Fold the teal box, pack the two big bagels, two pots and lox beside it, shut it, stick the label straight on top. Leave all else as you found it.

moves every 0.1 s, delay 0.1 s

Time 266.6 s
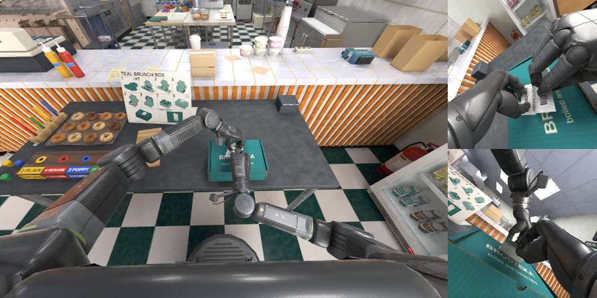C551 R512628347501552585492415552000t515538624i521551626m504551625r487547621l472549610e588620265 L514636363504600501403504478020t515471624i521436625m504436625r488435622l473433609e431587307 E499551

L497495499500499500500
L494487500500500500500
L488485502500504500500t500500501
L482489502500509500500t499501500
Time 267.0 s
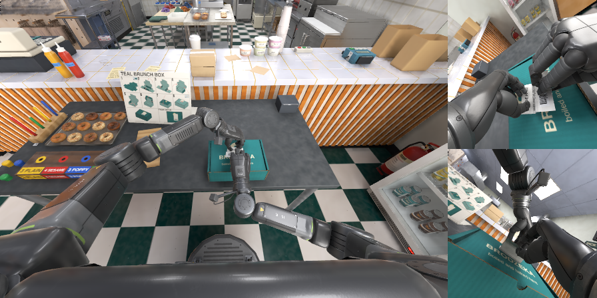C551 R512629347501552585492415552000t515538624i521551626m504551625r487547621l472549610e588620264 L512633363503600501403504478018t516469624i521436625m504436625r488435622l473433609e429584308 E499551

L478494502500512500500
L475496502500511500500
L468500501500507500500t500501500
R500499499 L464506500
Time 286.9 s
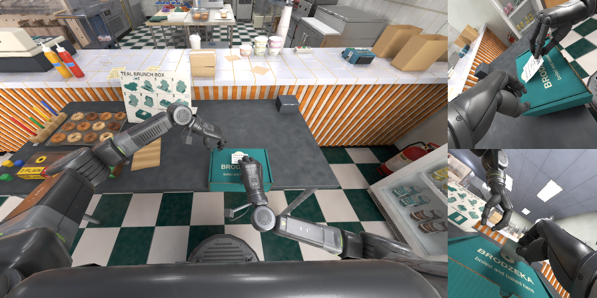C551 R518626333486552584492415551000t515538625i521551626m504549626r487547622l472549610e602615256 L491625353503600501401503484019t515470624i521435625m504436625r488435622l473433609e408583300 E499551

R501507495
hold
hold
hold
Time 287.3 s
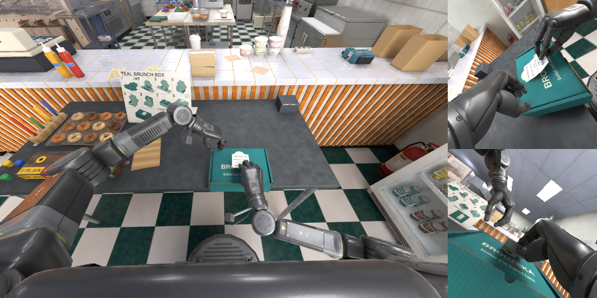C551 R518628332486552584492415551000t515538625i521551626m504549626r487547622l472549610e602615255 L491625353503600501401503484019t515470624i521435625m504436625r488435622l473433609e408583300 E499551

hold
hold
R500498500
hold
R500499500
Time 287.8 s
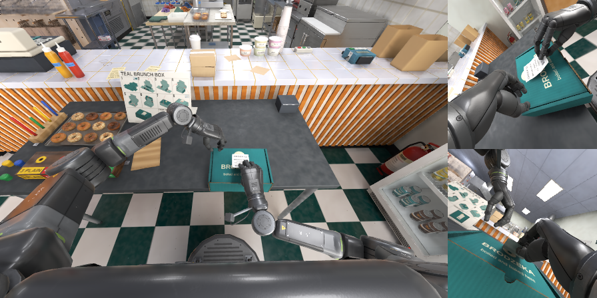C551 R518628332486552584492415551000t515538625i521551626m504549626r487547622l472549610e602615255 L491625353503600501401503484019t515470624i521435625m504436625r488435622l473433609e408583300 E499551

hold
hold
hold
R502499499500498500500 L521501494500502500500
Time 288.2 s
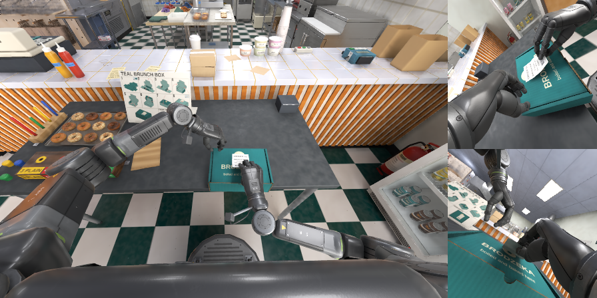C551 R518628333486552584492415551000t515538625i521551626m504549626r487547622l472549610e602615255 L491625353503600501401503484019t515470624i521435625m504436625r488435622l473433609e408583300 E499551

R503500499500497500500 L542502488500505500500e526502512
R504505497500497500500 L555502484500506500500e534502515
R502511495 L553503485500505500500e535502513
R500514495 L548510486500504500500
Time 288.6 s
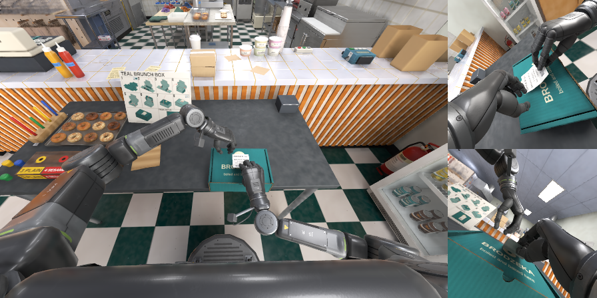C551 R519630332483552584490415551000t515538625i521551626m504549626r487547622l472549610e604613254 L507626349503600501401503489019t515470624i521435625m504436625r488435622l473433609e420584305 E499551

R499511496 L538516489
R499506497 L522519493
L508516498
L500514499
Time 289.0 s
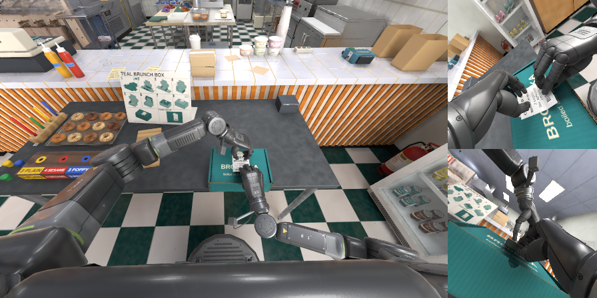C551 R519634331483552584490415551000t515538625i521551626m504549626r487547622l472549610e604614254 L520632346503600500400503492019t515470624i521435625m504436625r488435622l473433609e428587306 E499551

L498513499
L498508499
R499499499 Lt499501500
L499505499
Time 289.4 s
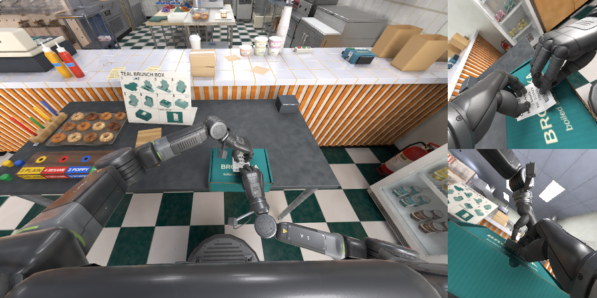C551 R519634331483552584490415551000t514538625i521551626m504549626r487547622l472549610e604614254 L520636346503600500400503492019t516470624i521435625m504436625r488435622l473433609e429588306 E499551

hold
hold
Rt500504499i500499500m500499499 Lt498501500
Rt499500500i500501500m500499500
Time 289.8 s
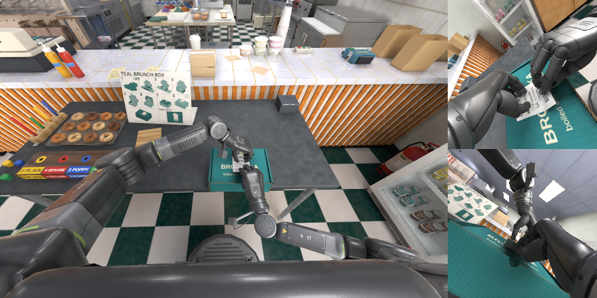C551 R519634331483552584490415551000t515538625i521551626m504549626r487547622l472549610e604614254 L521636346503600500400503492020t516471624i521435625m504436625r488435622l473433609e429588306 E499551

Rt500499500m500501500r500501500l500501500
Rt500499499i500502500m500502500r500502500l500502500
Rt500499500i500504501m500503500r500503500l500503500 Lt498501501
Rt500499499i500510502m500504500r500504500l500504500
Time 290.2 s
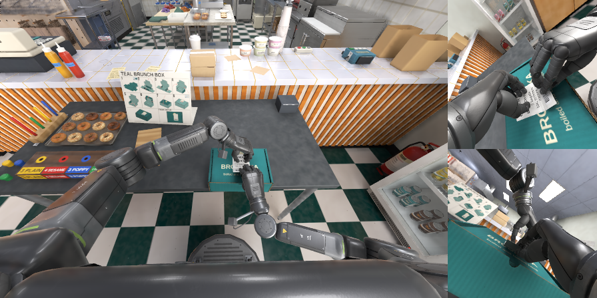C551 R519634331483552584490415551000t514534625i521549625m504550626r487548622l473550610e604614254 L521636346503600500400503492020t516471624i521435625m504436625r488435622l473433609e429588306 E499551

Rt501494499i500509500m500511500r500514501l500511500
Rt501493499i500512501m500511500
Rt501494499i500509499m500508500r500508500l500505499
Ri500506500r500504499l500505500
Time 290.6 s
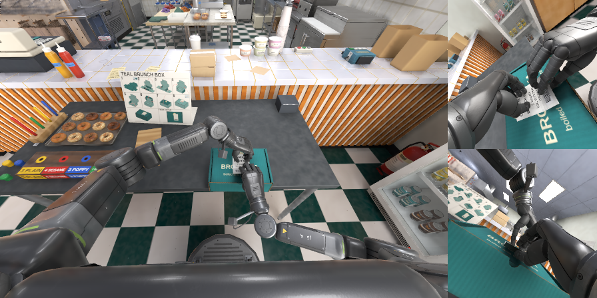C551 R519634331483552584490415551014t515529625i520556626m504559625r487559622l473560610e604614254 L521636346503600500400503492020t515470624i521435625m504436625r488435622l473433609e429588306 E499551

hold
R500499498500500500500l500504500 Lt497501500
hold
hold
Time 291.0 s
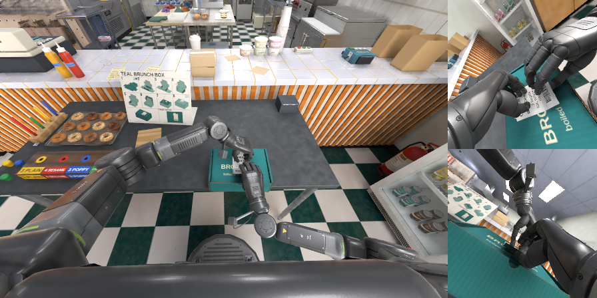C551 R519633331483552584490414551020t515527624i521562626m504562625r487563621l473565609e604614254 L521636346503600500400503492020t515470624i521435625m504436625r488435622l473433609e429588306 E499551

R499498497 Lt497502500
R499496495t500499500
R499496490
R499496485t500502500
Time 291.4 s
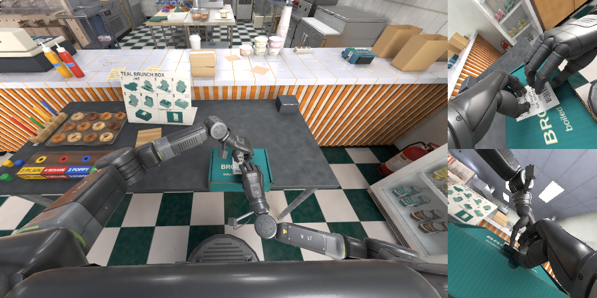C551 R519633330483552584490414551022t515526624i521562626m504563625r487563621l473565609e604614253 L521636346503600500400503492020t516471624i521435625m504436625r488435622l473433609e429588306 E499551

R500496480t500503500
R500497482t500504501e504499494
R499498489t500504500 Lt497502501
R499499497
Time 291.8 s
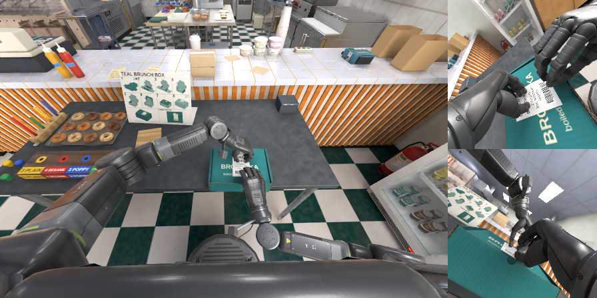C551 R519631323483552584490414551018t515530625i521562626m504563625r487563621l473565609e605614251 L521636346503600500400503492020t515471624i521435625m504436625r488435622l473433609e429588306 E499551

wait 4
Lt498502500
R499501502
hold
hold
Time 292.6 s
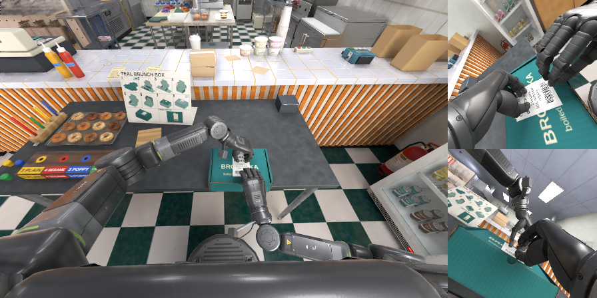C551 R519632323483552584490414551016t515531624i521562626m504563625r487563621l473565609e605614251 L521636346503600500400503492020t515471624i521435625m504436625r488435622l473433609e429588306 E499551

hold
R498499489497505499500 L498493500t498502501
R496499477493509499500 L498483498
R494500470491512499500 L499482488t500501500
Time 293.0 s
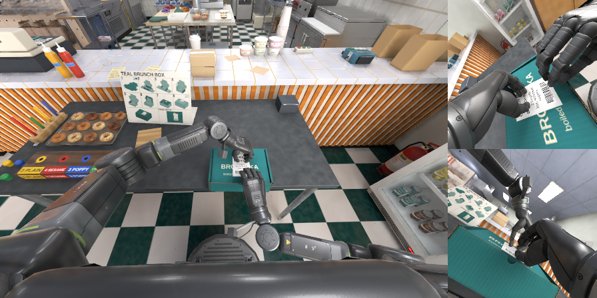C551 R519632320487554583492416553016t515531624i521562626m504563625r487563621l473565609e603616247 L520634345503600500400503492021t513472625i521435625m504436625r488435622l473433609e428587306 E499551

R495502471492511499500 L498491476t502499499
R493517479495508499500 L498498468t502498499
R493532490e486507494 L499500470
R494540499e489505501 L500505481
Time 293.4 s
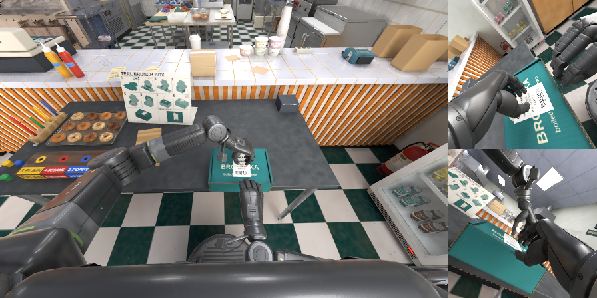C551 R517636311498562579499421562016t515531624i521562626m504563625r487563621l473565609e596621241 L520631337503600501400503492020t515471624i521435625m504436625r488435622l473433609e424588305 E499551

R496537503 L500511492
R498525506 L499515498
R499511507 L499515499
R499502505 L499510500
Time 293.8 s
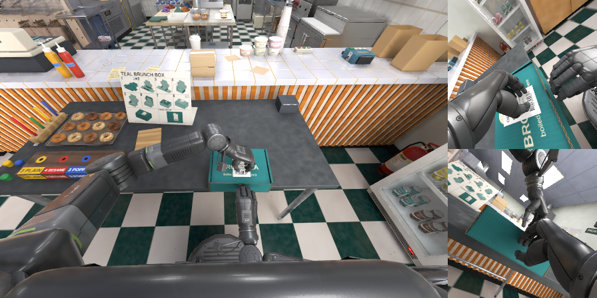C551 R516649312498561579499421561016t515531624i521562626m504563625r487563621l473565609e593622242 L520636333503600500400503492020t515471624i521435625m504436625r488435622l473433609e423591302 E499551

L500504500
R500499501
hold
Lt500500501
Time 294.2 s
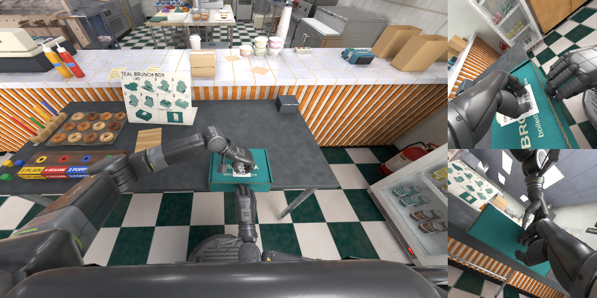C551 R516650313498562579499421562016t515531624i521562626m504563625r487563621l473565609e593623242 L520637333503600501400503492020t515471624i521435625m504436625r488435622l473433609e424591303 E499551

hold
hold
hold
L499488500e497492504
R500500501 L495472501
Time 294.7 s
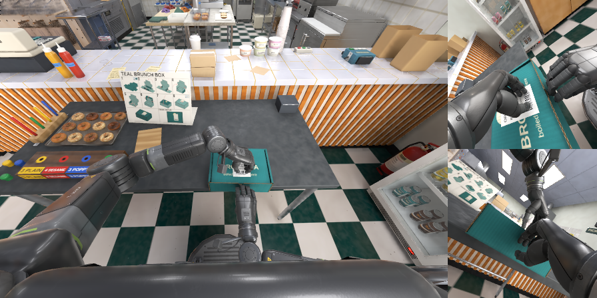C551 R516650313498562579499421562016t515531624i521562626m504563625r487563621l473565609e593622242 L520636333503600500400503492020t515471625i521435625m504436625r488435622l473433609e423591303 E499551

R500499507 L480459509
R500499513 L463459515500499499500
R499499518 L450465520500495498500
R499500520 L445473522501490497500
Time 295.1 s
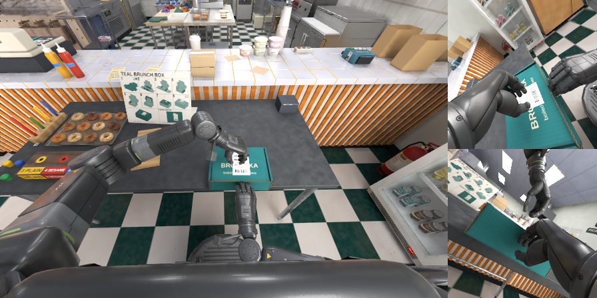C551 R516650317498562579498421562016t515531624i521562626m504561625r487563621l473565609e592623244 L508620338504600501401504489020t515471625i521435625m504436625r488435622l473433609e413583303 E499551

R499499521 L443481523502483495500
R500499521 L442486524502478494500
R500499521 L440489524502476494500
R500499519m499502500e498499513 L440489524502476494500e459491468
